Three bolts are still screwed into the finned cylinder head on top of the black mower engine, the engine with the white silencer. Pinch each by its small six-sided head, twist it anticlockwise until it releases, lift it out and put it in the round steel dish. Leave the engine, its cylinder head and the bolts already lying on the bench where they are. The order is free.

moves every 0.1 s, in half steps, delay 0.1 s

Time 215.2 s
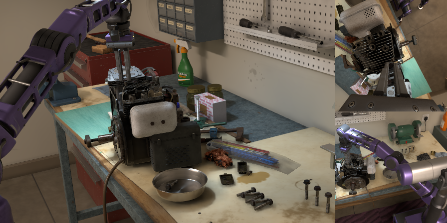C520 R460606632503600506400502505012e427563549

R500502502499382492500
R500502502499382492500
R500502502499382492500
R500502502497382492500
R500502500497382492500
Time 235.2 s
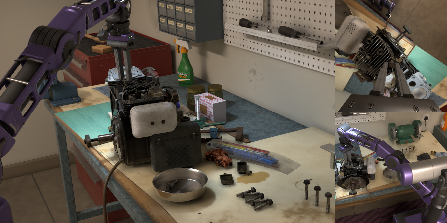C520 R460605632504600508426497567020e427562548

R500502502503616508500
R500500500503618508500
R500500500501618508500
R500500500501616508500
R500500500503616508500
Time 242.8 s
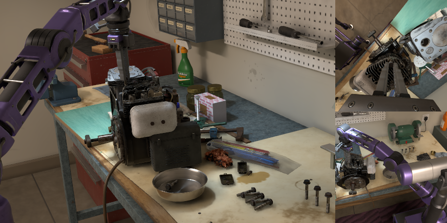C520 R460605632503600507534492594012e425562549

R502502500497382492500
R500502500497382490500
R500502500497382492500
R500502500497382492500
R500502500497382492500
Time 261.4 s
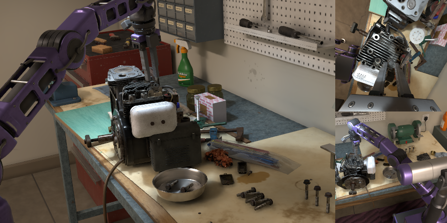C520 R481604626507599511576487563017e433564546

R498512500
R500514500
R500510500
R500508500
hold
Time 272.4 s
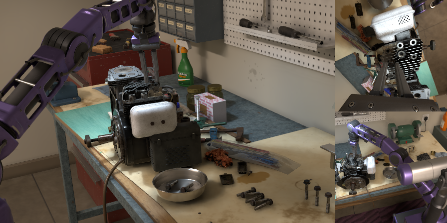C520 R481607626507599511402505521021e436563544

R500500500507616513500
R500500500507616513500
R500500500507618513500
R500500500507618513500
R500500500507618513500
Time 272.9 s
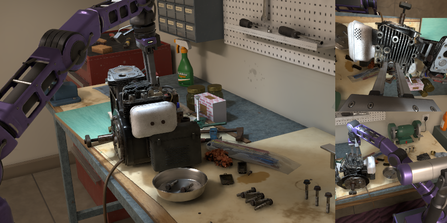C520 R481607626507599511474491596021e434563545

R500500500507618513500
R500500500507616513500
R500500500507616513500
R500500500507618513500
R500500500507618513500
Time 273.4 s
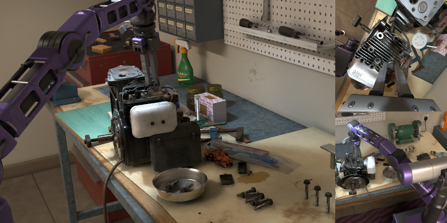C520 R481607626507599511574488567021e433564546

R500500500507612511500
R500502500505582508500
R500500500504546504479
R502500500500508500500
R500498500498476498500
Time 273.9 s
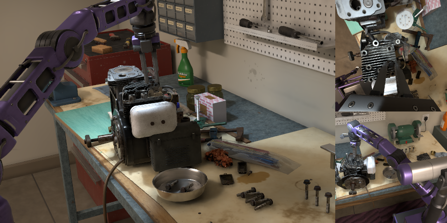C520 R481607626507599511600493500014e432563546

R500500500497434494500
R500502500495400490500
R500502500493386487500
R500502500493384487500
R500502500493382487500
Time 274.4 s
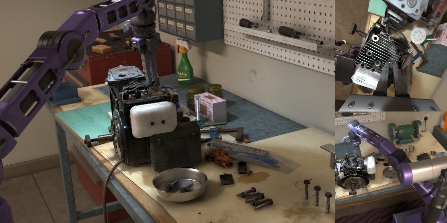C520 R481607626506599511571488569012e433563546

R500502500493382485500
R500502500493382485500
R500502500493382487500
R500502500493382489500
R500502500493384487500
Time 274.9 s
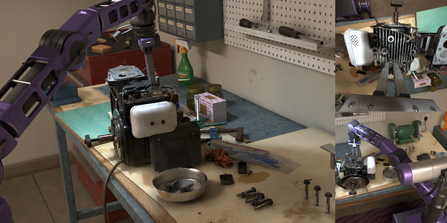C520 R481607626507599511470492595012e434563545

R500502500493384487500
R500502500493382487500
R500502500493382487500
R500502500493384487500
R500502500493384487500
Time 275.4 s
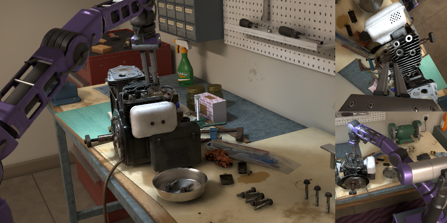C520 R481607626506599511402504517012e435563544

R500502500493382485500
R500502500493382485500
R500502500493382485500
R502502500493382485500
R500502500493382487500
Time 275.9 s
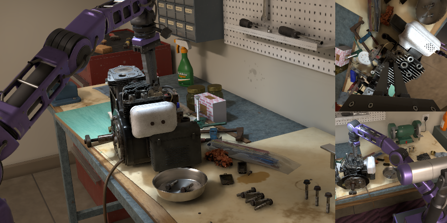C520 R481607626506599511441513421012e437563543

R500500500493384487500
R500500500493386487500
R500500500495400488500
R500500500497420492500
R500500500498454496500
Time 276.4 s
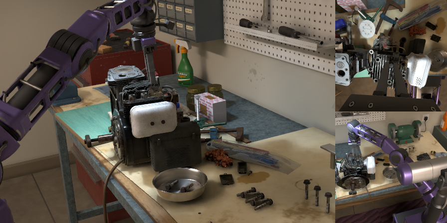C520 R481607626507599511536508407012e438564543

hold
R500500500500498500500
hold
hold
R500500500502532502510
R500500500503566506509
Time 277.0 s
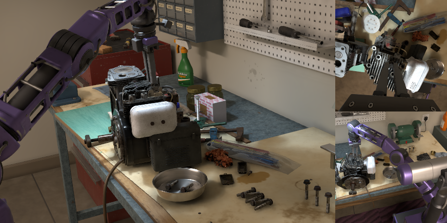C520 R481607626507599511548507413012e438565543

R500500500505592510500
R500498500507608513500
R500498500507614513500
R500500500507616513500
R500500500505618512500
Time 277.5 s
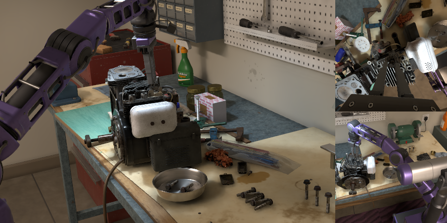C520 R481606626506599511466513407021e437564544

R500500500505618512500
R500502500507618513500
R500500500507616513500
R498498500507616513500
R500502502505618512500e498504500
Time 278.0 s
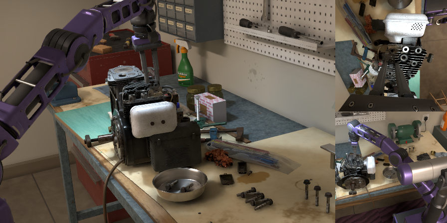C520 R481606626506599511401508488021e436564544

R500500498507618513500
R502502500507618513500
R500498500507618513500
R500500500507616513500
R500500500507616513500
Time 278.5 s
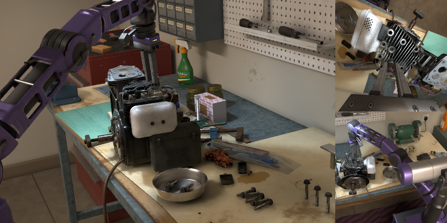C520 R481606626507599511444494583021e435563545

R498500500507618513500
R500500500507618513500
R500498500507618513500
R500500502507616513500
R500500500507616513500
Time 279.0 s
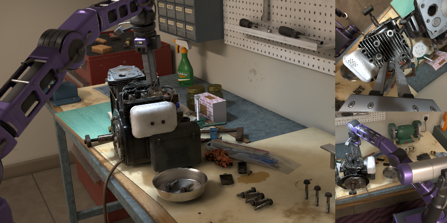C520 R481606626507599511548487587021e433563545

R500500500507618513500
R500500500507612513500
R500500500505582508500
R500500500502546504479
R500500502500508500500
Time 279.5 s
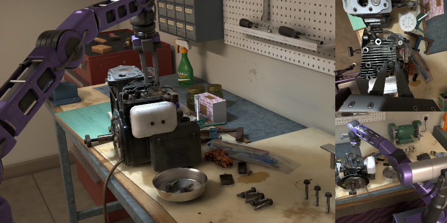C520 R481606626507599511599493507021e432563546

R500502500498476498500
R500502498497434494500
R500502498493400489500
R500504498493386487500
R500504500493382487500
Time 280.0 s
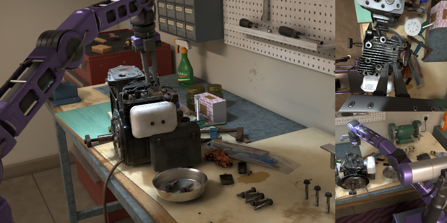C520 R481606626507599511590489542012e432563546

R502504500493382487500
R502504500493382485500
R502504500493382485500
R502504500493380485500
R502504500493380487500
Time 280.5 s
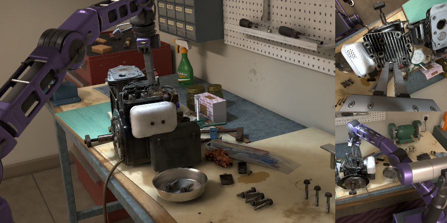C520 R481606626507599511503488599012e434563545

R502504500493382487500
R502504500493382487500
R502504500493382487500
R502504502493382487500
R502504502493382485500
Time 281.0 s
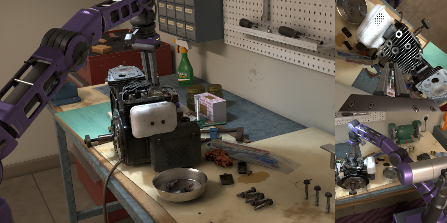C520 R481606626506599511418498557012e435563544

R502502502493382485500
R500502502493382485500
R500502502493382485500
R500502502493382485500
R500502502493382487500
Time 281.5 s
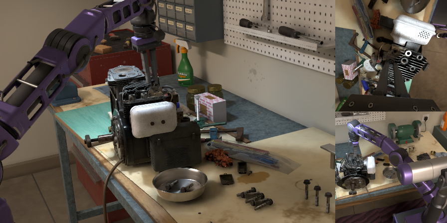C520 R481606626506599511417512445012e437564544

R500502502493382487500
R500502500495382488500
R500502500495386488500
R500500500495400490500
R500500500495420492500
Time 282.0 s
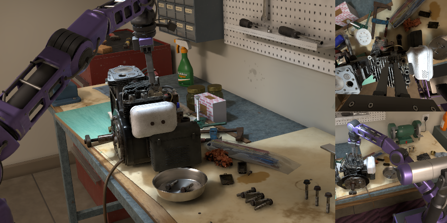C520 R481606626507599511512510401012e438564543

R500500500496452496500
hold
hold
hold
R500500500504532502510
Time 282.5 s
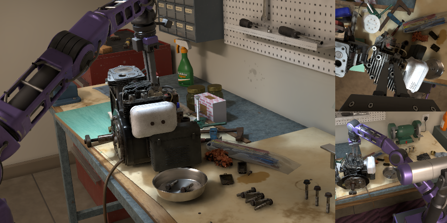C520 R481606626506599511549506413012e438565544

R500500500505566506509
R500500500505592510500
R500500500507608513500
R498500500507616513500
R500498498507616513500
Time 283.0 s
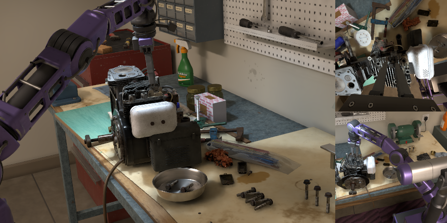C520 R481607626507599511487512402021e438564543

R500502502507616513500
R500500500507618513500e500504502
R498500500507618513500
R502500500507618513500
R500498500507618513500
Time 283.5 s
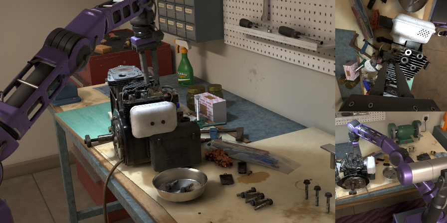C520 R481607626507599512406511467021e437563543

R500500500507616515500
R500500500507616515500
R498500500507616513500
R498502500507618513500
R500498500507618513500
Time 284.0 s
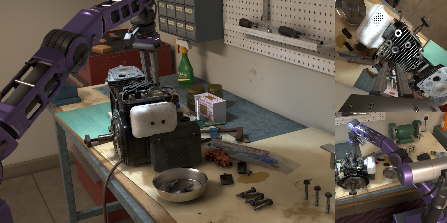C520 R481606626507599511427497568021e435563544

R502500500507618513500
R500500500507616513500
R500500500507618513500
R500500502507618513500
R500502500507616513500
